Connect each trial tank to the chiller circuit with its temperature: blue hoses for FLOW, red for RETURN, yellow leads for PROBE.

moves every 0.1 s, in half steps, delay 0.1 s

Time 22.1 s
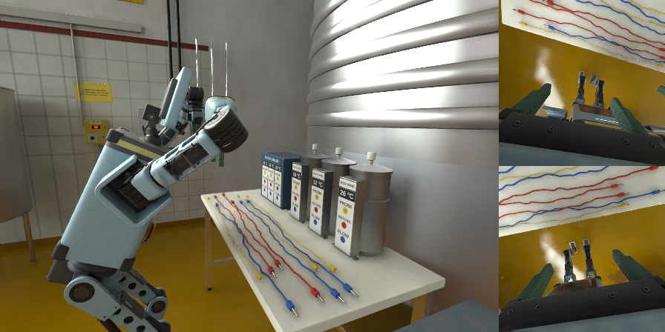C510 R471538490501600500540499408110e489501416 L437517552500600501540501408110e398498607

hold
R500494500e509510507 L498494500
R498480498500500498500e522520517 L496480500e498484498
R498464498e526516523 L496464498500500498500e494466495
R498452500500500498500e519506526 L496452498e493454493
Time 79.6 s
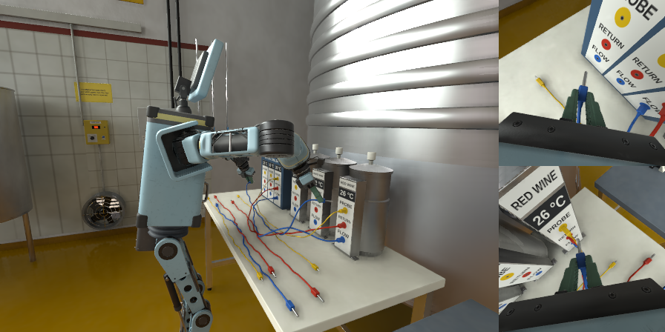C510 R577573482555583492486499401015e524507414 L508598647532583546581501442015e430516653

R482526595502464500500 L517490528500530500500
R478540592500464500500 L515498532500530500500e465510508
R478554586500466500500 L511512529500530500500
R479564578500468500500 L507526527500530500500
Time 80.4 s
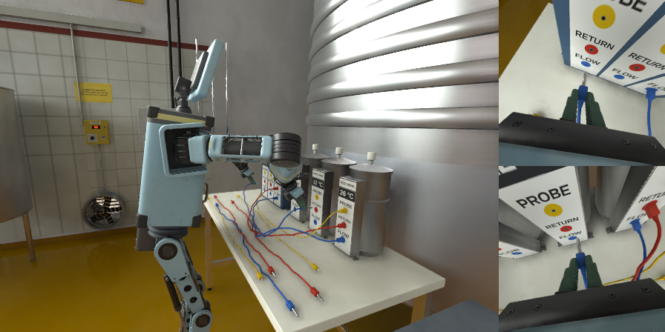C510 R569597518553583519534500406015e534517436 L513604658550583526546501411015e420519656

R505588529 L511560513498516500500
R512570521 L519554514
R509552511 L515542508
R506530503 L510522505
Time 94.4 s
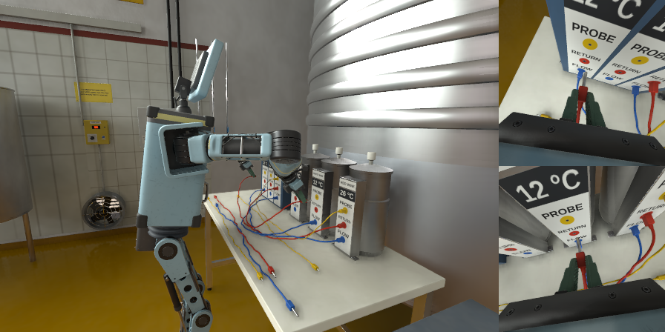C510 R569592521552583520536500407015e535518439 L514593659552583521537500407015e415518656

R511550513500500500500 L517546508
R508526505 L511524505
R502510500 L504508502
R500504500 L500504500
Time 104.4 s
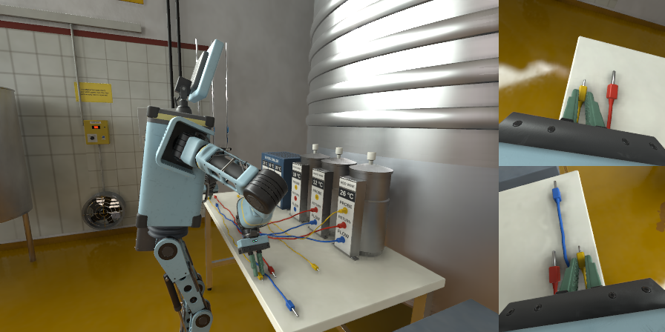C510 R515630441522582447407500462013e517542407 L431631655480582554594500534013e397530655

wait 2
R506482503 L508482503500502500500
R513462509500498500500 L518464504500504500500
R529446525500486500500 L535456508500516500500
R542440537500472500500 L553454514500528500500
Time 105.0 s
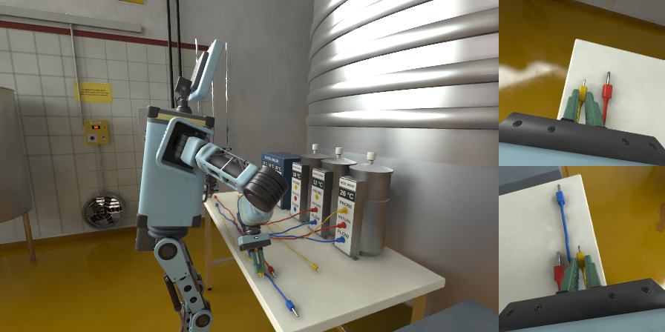C510 R516626442522582447408500461013e517540406 L433627656481582554594500533013e395529655

R550442544500466500500 L559458514500532500500
R551448546500464500500 L559464512500534500500
R549456546500464500500 L557468510500534500500
R549460546500466500500 L557468512500534500500
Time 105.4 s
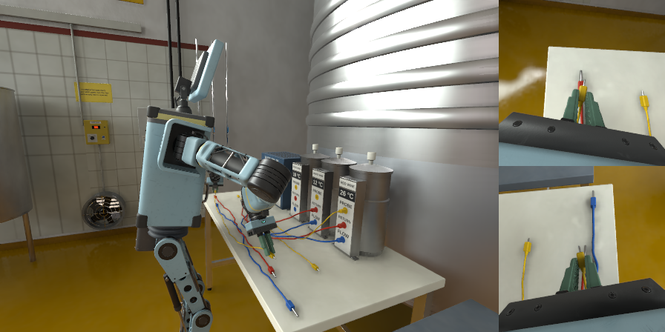C510 R527614451534582454420500441013e519534408 L445618658494582557599500510013e393526655

R547464545500466500500e515472514 L555470512500534500500
R545466545500464500500e513470513 L553474510500534500500
R543466547502464500500 L551476508500534498500
R541468547502466500500 L551476508500534498500
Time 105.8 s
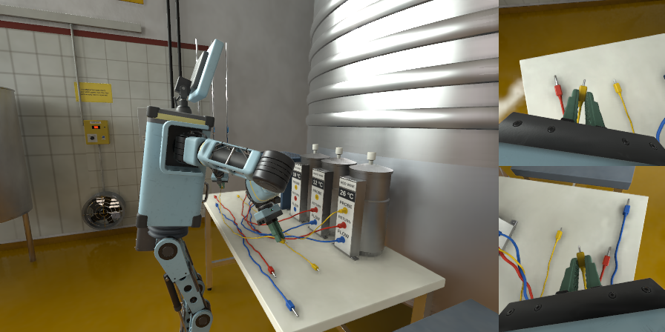C510 R537605461545582464438499421013e522528411 L458611661509582556599501484013e392525655

R539470547500466500500 L552474506500534500500
R539470547500466500500 L552474506500534500500
R541470549502466498500 L552476506500534500500
R539470551502464498500 L552476506500534500500
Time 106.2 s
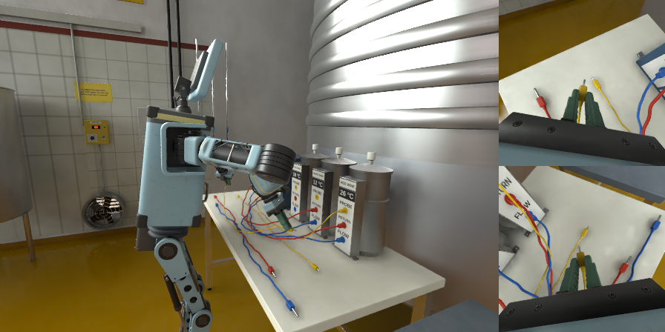C510 R546598472552582477461499408013e524523413 L469606662524582552591500459013e392524655

R537470550500464500500 L552476504500534500500
R537470552500466500500 L552476504500534498500
R536470554500466500500e510474515 L552474504500534500500
R534470558500466500500 L552474502500534500500
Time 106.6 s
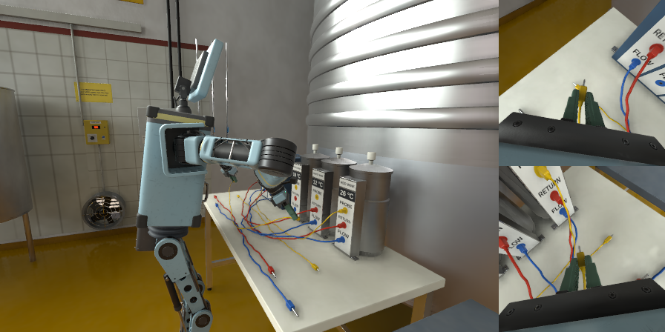C510 R554592483557582492487500401013e525519414 L481600663537582544577500436013e392523655

R534470560502466500500 L556472500500534500500
R533470564502464500500 L556470500500534500500e524488503
R533470570500464500500 L559470498500534500500e528486503
R532470578500466500500 L563468497500534498500e530488503
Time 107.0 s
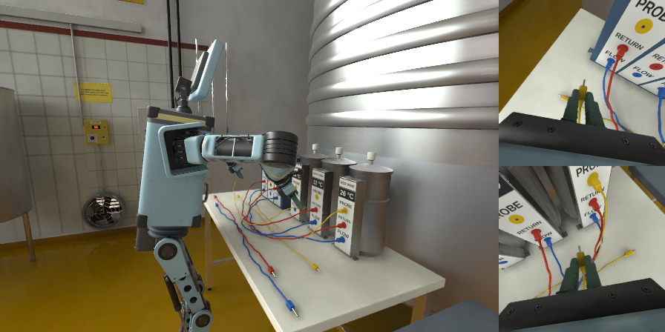C510 R562585496557582508514500401013e527514419 L493594663547582533558500419013e396521656

R527476585500472500500 L567466493500530500500
R524482589502480500500 L571462492500524500500
R525504581502490500500 L572470490500514500500
R523524563 L567484491
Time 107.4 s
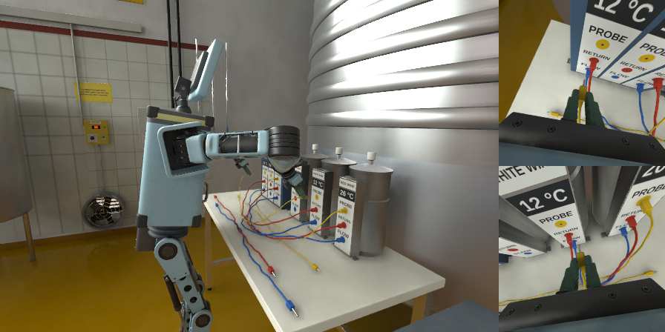C510 R568580515553582520535500406013e532511430 L508586662553582522539500408013e405518657

R518524538 L547498497
R512516515 L524504503
R506508503 L508504503
L502502500
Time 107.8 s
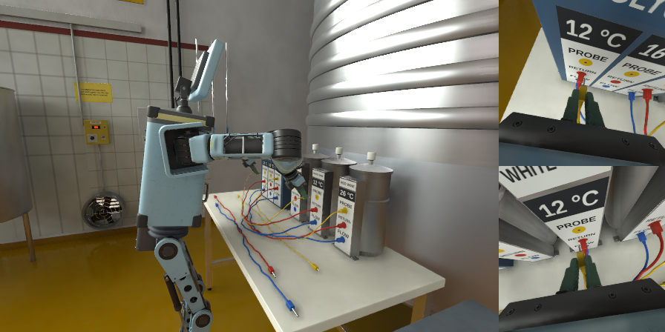C510 R572584525553582521536500407013e535514440 L518585661554582521537500407013e415518656

hold
R502502500
hold
R500500500
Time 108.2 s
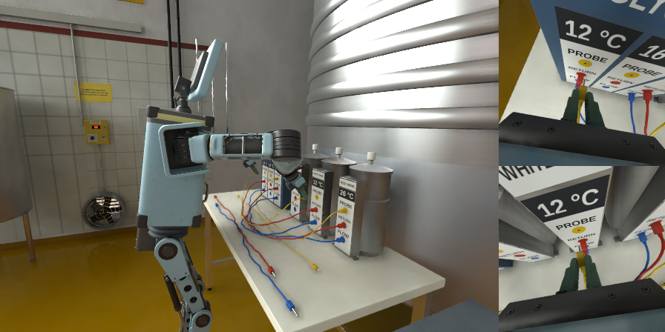C510 R572585524553582521536500407013e535514440 L519585662554582521537500407013e415518656

hold
hold
R516498502 L515500512
R530498503498498500500 L528498521498502500500
R532500503 L530500517
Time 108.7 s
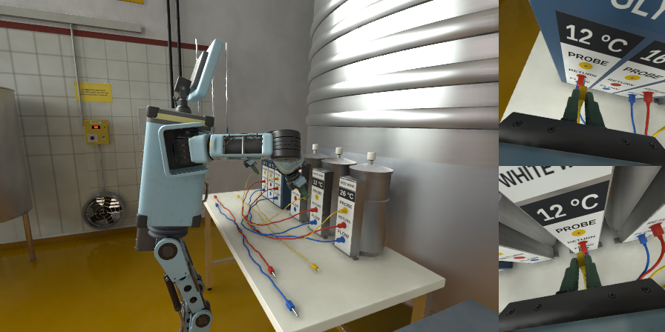C510 R575584525553582521536500407013e535514440 L521585663554582521537500407013e416518656

R526500505500500500500 L523500513
R517500506 L515498508e518492498
R511500505 L513498506
R512500503 L511500505
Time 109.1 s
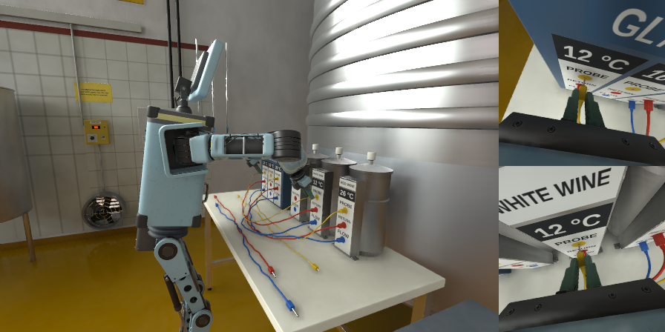C510 R580585526553582520536500407013e535514442 L525585666554582520536499407013e421517656

R514498504 L513498506
R512500503 L511500505
R511500505 L511500505
hold
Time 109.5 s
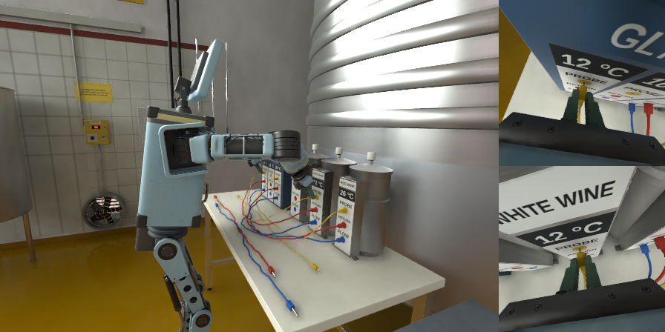C510 R582585527553582520536500407013e535515444 L527585667554582520536499407013e424517655

hold
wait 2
R510500503500500498500e499494506 L510500503502500498500
R515500506 L515500506502500496500
R519500508502500496500 L521500508
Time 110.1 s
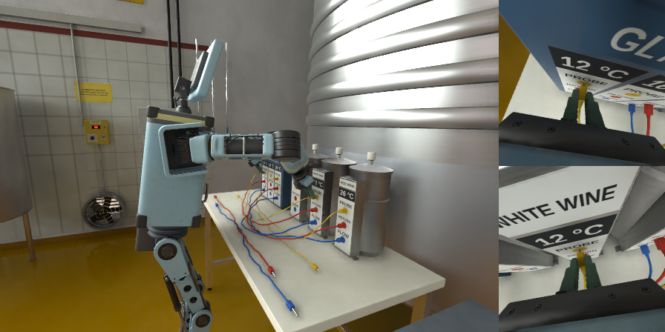C510 R582585527553582520536499407013e535514444 L528585667554582521536500407013e425517655

R523500509 L525500511
R527500509 L527500511502500496500
R529500511500500496500 L529500511
R533500514 L535500514501500494500
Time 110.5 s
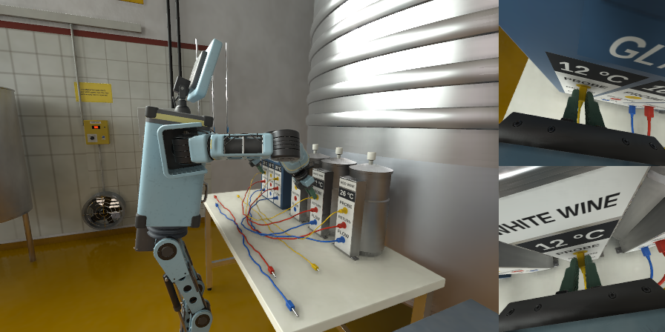C510 R583585527553582520537500407013e535514446 L529585667554582521536500407013e427517654

R537500514503500494500 L537500514
L533502512
hold
hold
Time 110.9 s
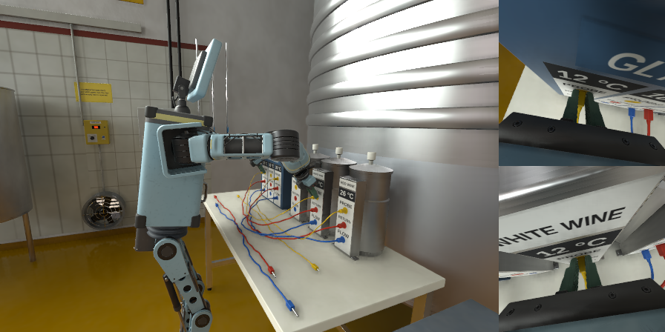C510 R585584528554582520537499407013e536515447 L531585668554581520535500406013e429517654

hold
hold
hold
hold
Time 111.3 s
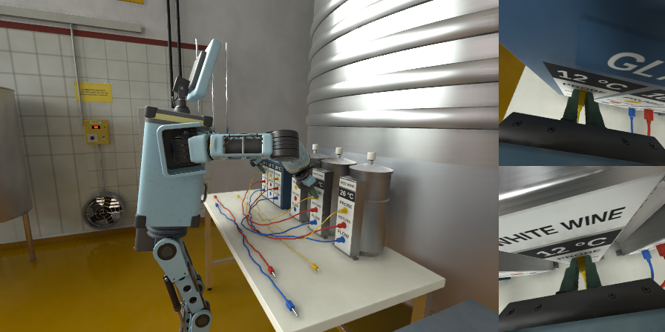C510 R585584528554582520537499407013e536515447 L531585668554581520535500406013e429518654

R517502506 L517502506
R511500505502500498500 L512500503500498498500
R504500502500500500500 L504500500
R500500500 L498500500500500500500
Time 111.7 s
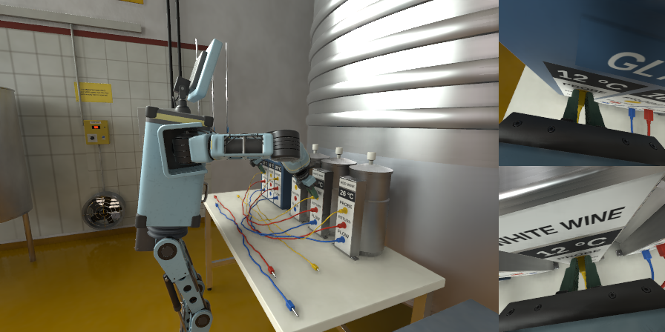C510 R585584528554582521537499407013e536515446 L531585668554581521536500407013e428517654

R496500498500502500500 L496500498
R494500497 L494498497
R494500497500500502500
hold
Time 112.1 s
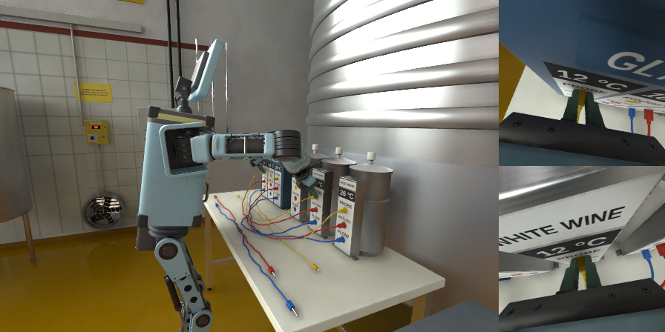C510 R585584528554582520536499407013e536514446 L531585668554581521536500407013e427517655

hold
R494500497500500502511 L494500497500500502511
hold
hold
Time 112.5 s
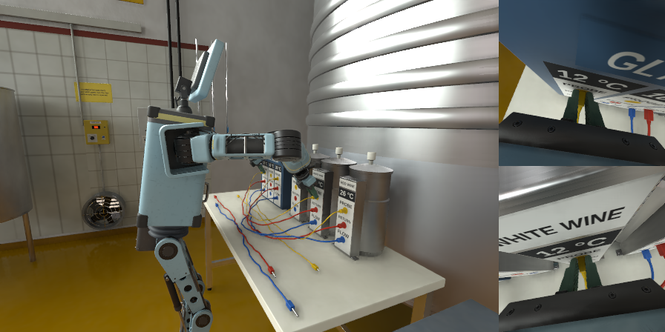C510 R585585528553582520536500407021e536514445 L531585668554581521536500407015e427517654

L498498500
R500498500 L498498500
R489486495 L489486495
R476472483500502500500 L475474489500498500500
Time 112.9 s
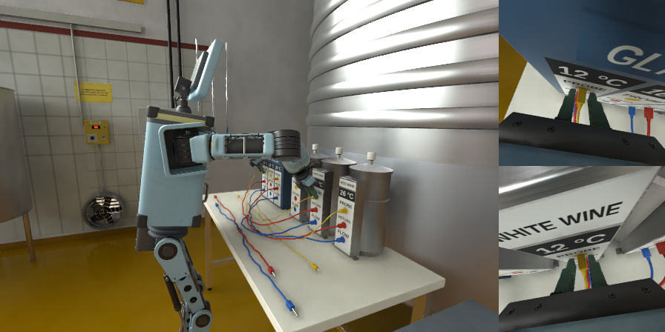C510 R584584528553582520537500407024e535514445 L530585668554582521536500407024e426517655

R461470455500506500500 L454470479500490500500
R454478429500512500500 L437478467500482500500
R456496409500522500500 L434492463500474498500
R460512403500530500500 L437510465500468500500
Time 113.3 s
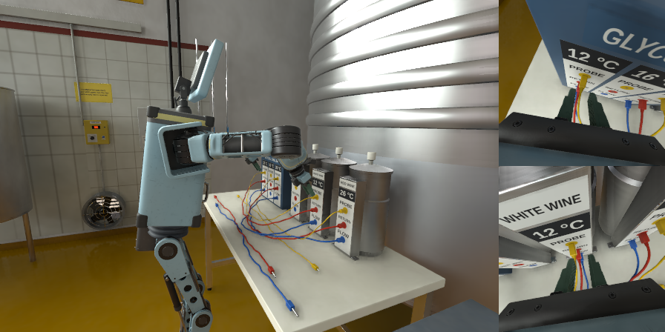C510 R577579518554582518532500405024e533511435 L521579663552582524542500409024e417515656

R466522406498534500500 L443520468500466502500
R470524408498536500500e481506452 L445524470500466500500
R472524410500538500500 L449524470500468500500
R473524413500538500500 L451524470498468500500
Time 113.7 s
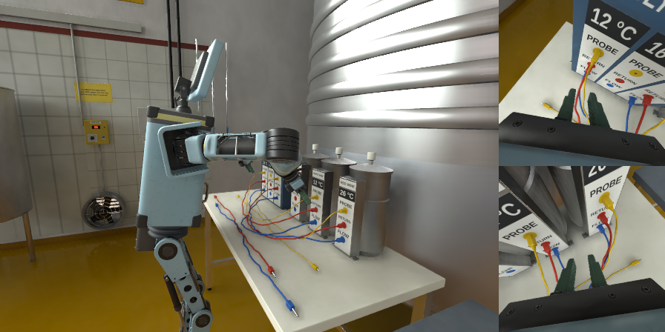C510 R568583495557582502504500400024e528513419 L506583655544581538566500425024e411518657

R475526415498536502500 L453524471498466500500e508504499
R475526419498536502500 L453526473500466502500e512502499
R474526421500536500500 L455526473500466502500e516506500
R474526421500536500500 L455526473500468500500
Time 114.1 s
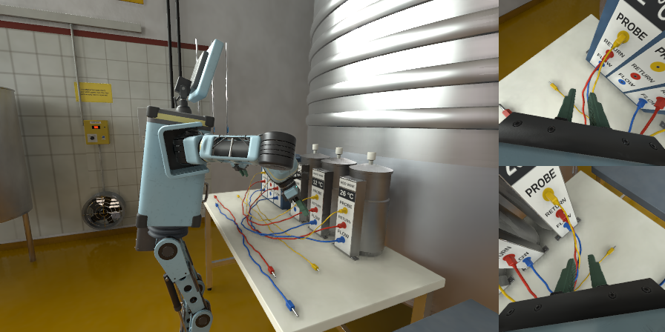C510 R563588478556582488479499402024e524515413 L497588649534582546581500441024e412519657

R474526421500536500500 L453526473500468500500
R474524423500536500500 L453524473500466500500
R472526423498536500500 L455526471500466502500
R474526421498536500500 L455528471500468502500
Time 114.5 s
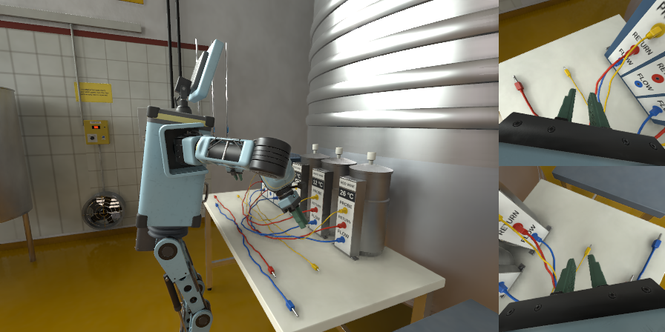C510 R558593461550582474453500412024e518519404 L486593643522582554593499463024e415522656

R474526421500536500500 L453528471500468500500
R470526420500536500500 L453528471500466500500
R471528418500536500500 L451528468500466500500
R469530416500536500500 L451528467500468500500
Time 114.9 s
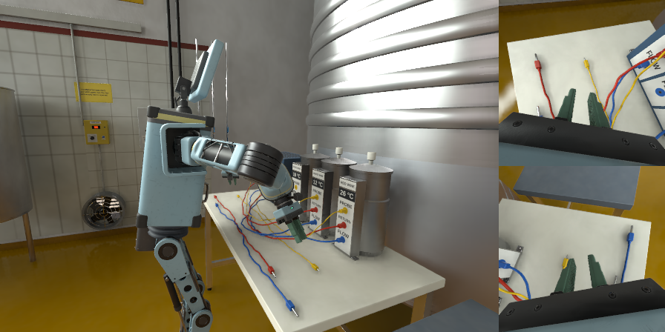C510 R552599443541582461431500428024e511522396 L476599637507582557599500488024e420526656

R467532414500536500500 L449530466498468500500e519518494
R466534410500536500500 L447534466498466500500
R466538410500534500500 L444538464500466502500
R465542412500530500500 L442542461500470502500
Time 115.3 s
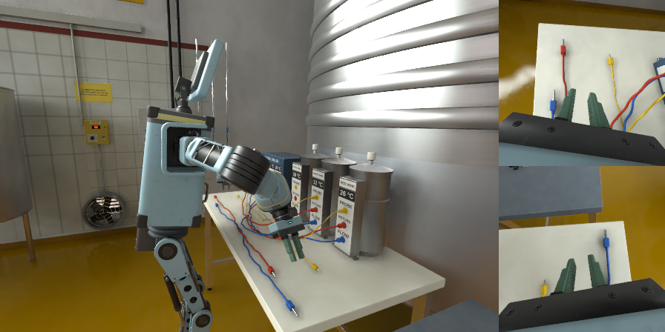C510 R545606424529582451414500450024e502524388 L464606629493582557599499513024e424531654

R470544424500518500500 L447546466500478500500
R476542439 L457548471500488500500
R488532462 L476536483
R496520483 L491522493
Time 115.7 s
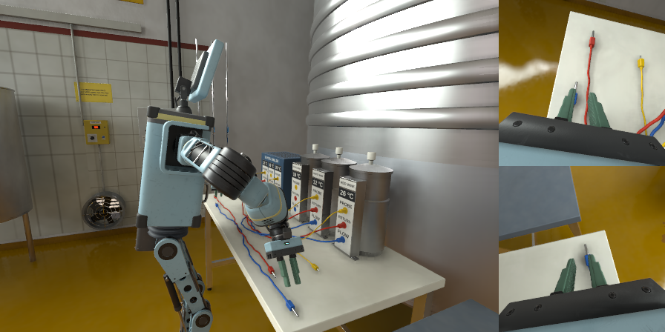C510 R538616407521582447407500463024e493524383 L453616622483582555595500530024e426539652

R500510496 L498512500
R500506500 L500506500
hold
L500500500
